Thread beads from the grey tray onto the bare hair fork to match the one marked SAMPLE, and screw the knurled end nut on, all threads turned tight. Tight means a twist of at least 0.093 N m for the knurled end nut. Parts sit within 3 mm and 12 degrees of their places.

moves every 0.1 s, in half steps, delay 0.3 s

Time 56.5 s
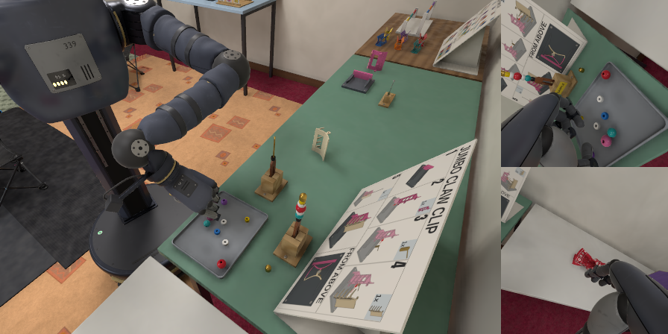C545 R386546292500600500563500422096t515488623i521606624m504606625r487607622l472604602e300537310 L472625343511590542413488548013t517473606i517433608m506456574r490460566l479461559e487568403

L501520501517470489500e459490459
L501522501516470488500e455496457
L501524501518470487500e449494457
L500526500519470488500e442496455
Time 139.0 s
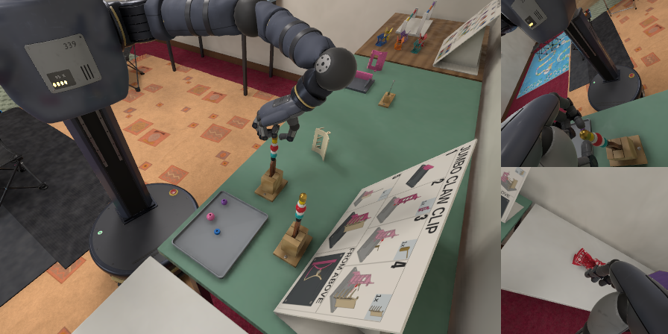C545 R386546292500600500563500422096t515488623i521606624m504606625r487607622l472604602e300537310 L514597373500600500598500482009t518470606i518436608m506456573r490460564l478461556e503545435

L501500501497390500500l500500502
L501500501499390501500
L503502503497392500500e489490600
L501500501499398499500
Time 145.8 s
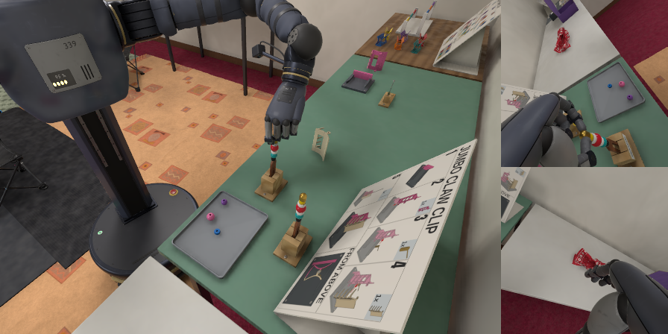C545 R386546293500600500563500422096t515488623i521606624m504606625r487607622l472604602e300537310 L515597373500600500559500581003t518466606i518442608m506454563r490458556l478458551e505544464

L497504500501610499500
L496502501503598500500e484494403
L497502503503584500500
L500502503503564497500
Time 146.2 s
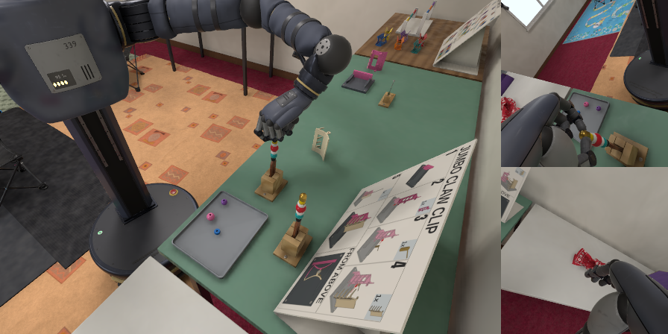C545 R386546292500600500563500422096t515488623i521606624m504606625r487607622l472604602e300537310 L514597373500600499599500513003t518466606i518442608m506454563r490458556l478458551e505546442

L501502501503546497500
L501502501503528497500t499495498r500499499
Lt499497499i501505498
Lt499498499i501504498m500501501r500499500
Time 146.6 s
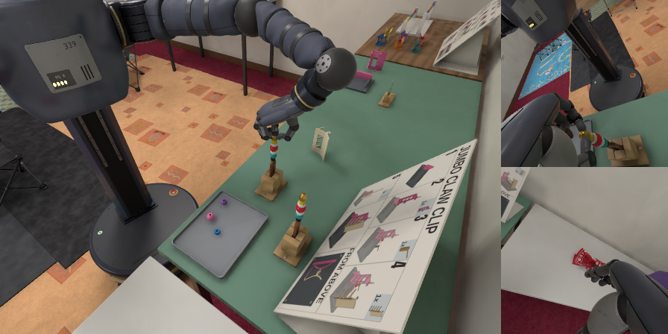C545 R386546292500600500563500422096t515488623i521606624m504606625r487607622l472604602e300537310 L514597373500600500594500465003t518466606i518442608m506454563r490458556l478458551e502545429

Lm500501502r500500502l501501501
Ll501501502
Lm500500502
hold
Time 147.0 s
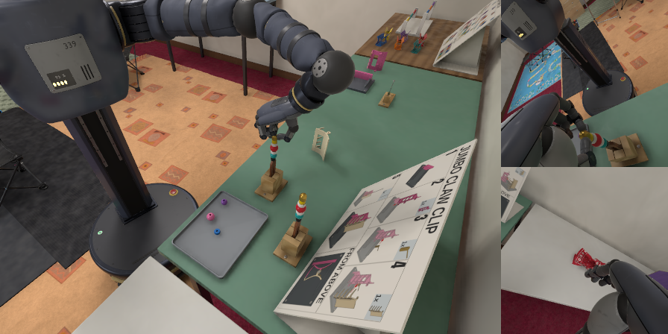C545 R386546292500600500563500422096t515488623i521606624m504606625r487607622l472604602e300537310 L514597373500600500592500460003t518466606i518442608m506455564r490457556l478458551e501545428

L501502501
hold
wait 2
Lt499498500i500503499
Lt500499500i500501500
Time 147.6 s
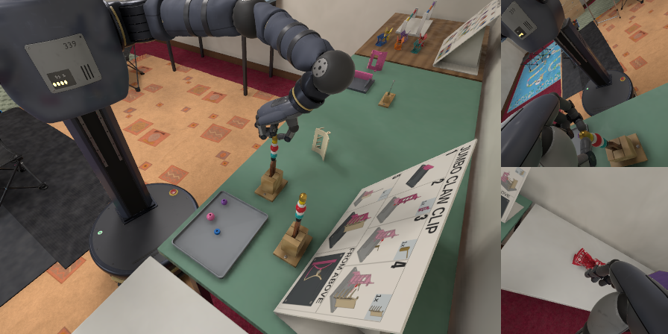C545 R386546292500600500563500422096t515488623i521606624m504606625r487607622l472604602e300537310 L514597373500600500592500460003t518466606i518442608m506455565r490458558l479459553e501545428

Lt500501500i500499500
L500504500t500503501i500497500
Lt500504500i500496499
Lt500504501
Lt500501499i500497500m500501503r500500502l500500502
Lm500501505r500502503l500500503
L500502500500494500500m500500506r500501503l500501503
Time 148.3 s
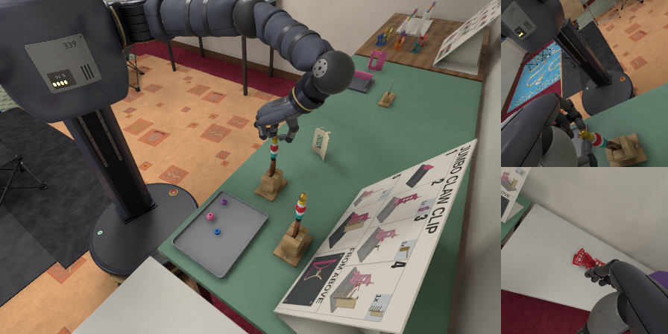C545 R386546292500600500563500422096t515488623i521606624m504606625r487607622l472604602e300537310 L514597373500600500592500460009t518470607i518438608m506455566r490458558l479459553e501545428

L500502500500480500500m500500505l500500503e502492514
L500502500500464500500i499500500m500500504r500500502l500500502
L501500499499444501500r500500502l500500502
L503502500497426500500r500500502e516496564
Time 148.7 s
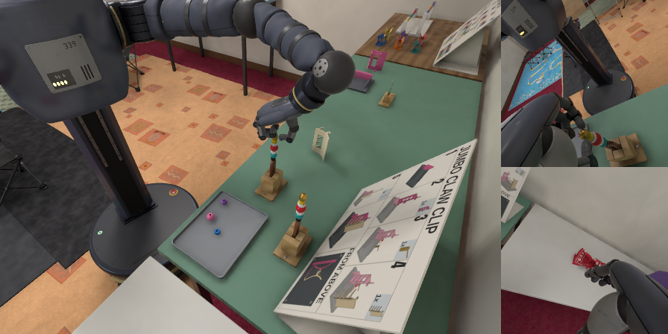C545 R386546292500600500563500422096t515488623i521606624m504606625r487607622l472604602e300537310 L514597373500600501594500466009t518470606i518436608m506456572r490459561l478460556e502545429

L504502502499408499500r500500502
L503502503500396500500r500500502l501500501
L501500501499392501500e506494609
L503500500497390500500l501501501
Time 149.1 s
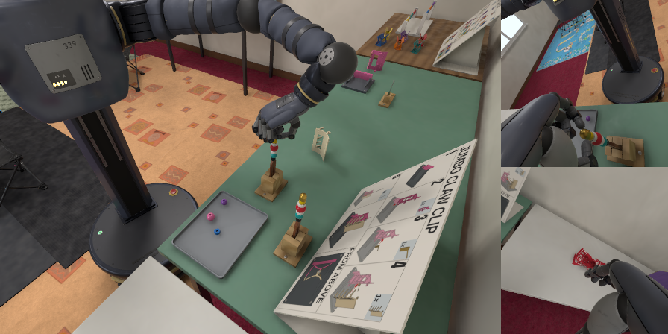C545 R387546292500600500563500422096t515488623i521606624m504606625r487607622l472604602e299536310 L515597373501600501598499518009t518470606i518436608m506456574r490459564l478460558e505545442

L501500501497390500500r500501501e490486604
L501500501497394500500
L501500501497406500500e485478569
L501502501499416499500
